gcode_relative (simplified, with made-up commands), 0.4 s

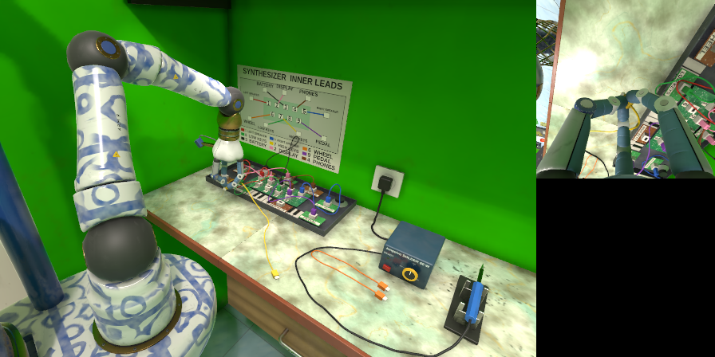R 427 216 979, -6 6 -100, 100 4 -6, 4, tips 0 -5 142, 12 2 145, -12 3 145. Base. Camera -34 -445 1427, 61 63 -47, 73 -68 3

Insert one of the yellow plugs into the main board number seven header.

G91 G1 X113.1 Y-4.2 Z15.8 A0.5 B-20.7 C2.6 S0.0
